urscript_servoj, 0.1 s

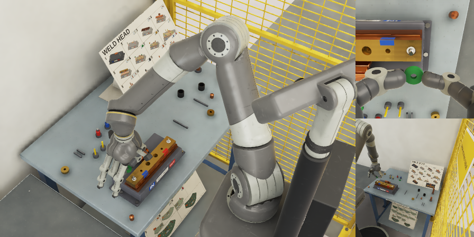R joints 44 29 49 126 -47 45 -61, 488 -7 133, 1 1 -100, 20 98 1, 20, tips 0 -24 159, 30 94 176, 0 19 160, -30 99 175. Torso joints 831. Camera -68 748 1446, 29 -59 -75, -90 -44 0
servoj([0.7618, 0.5112, 0.8474, 2.1918, -0.8173, 0.7865, -1.0648])
rq_move(222)
set_thumb([0.000, -0.024, 0.159])
set_index([0.030, 0.094, 0.176])
set_middle([0.000, 0.019, 0.160])
set_ring([-0.030, 0.099, 0.175])
set_torso([0.831])

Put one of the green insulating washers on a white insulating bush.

servoj([0.7399, 0.5090, 0.8048, 2.2436, -0.8131, 0.7234, -0.9463])
rq_move(247)
set_thumb([0.000, -0.018, 0.156])
set_middle([0.000, 0.011, 0.157])
set_ring([-0.030, 0.098, 0.175])
